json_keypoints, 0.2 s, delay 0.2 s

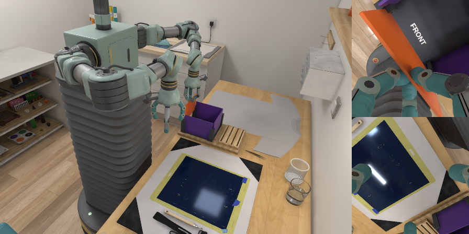R 394 -118 1079, 0 0 -100, -38 92 0, 99, tips 0 -58 147, 50 28 147, -50 29 147. L 332 319 943, 0 0 -100, 100 -4 0, 0, tips 0 9 146, 4 -5 146, -6 -5 145. Base. Camera 725 -817 1616, -32 77 -56, 91 42 5
{"right": {"points": [394.1, -117.6, 1198.9, 417.1, -172.6, 1078.9, 371.4, -62.6, 1078.9], "thumb": [0.0, -57.9, 147.0], "index": [49.8, 28.5, 147.0], "middle": [-49.8, 28.5, 147.0]}, "left": {"points": [331.9, 319.0, 1063.0, 341.6, 318.9, 943.0, 321.6, 319.8, 943.1], "thumb": [0.0, 8.7, 145.9], "index": [3.7, -4.8, 145.5], "middle": [-6.0, -4.7, 144.7]}, "base": [0.0, 0.0, 0.000]}

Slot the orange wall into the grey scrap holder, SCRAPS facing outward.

{"right": {"points": [394.4, -117.6, 1198.8, 417.4, -172.7, 1078.8, 371.6, -62.3, 1078.9], "thumb": [0.0, -58.4, 147.3], "index": [50.2, 28.6, 146.9], "middle": [-50.2, 28.6, 146.9]}, "left": {"points": [331.0, 319.1, 1014.2, 357.3, 318.2, 894.2, 304.2, 320.5, 894.3], "thumb": [0.0, -15.3, 129.9], "index": [-23.3, 12.2, 120.5], "middle": [21.1, 12.3, 121.7]}}
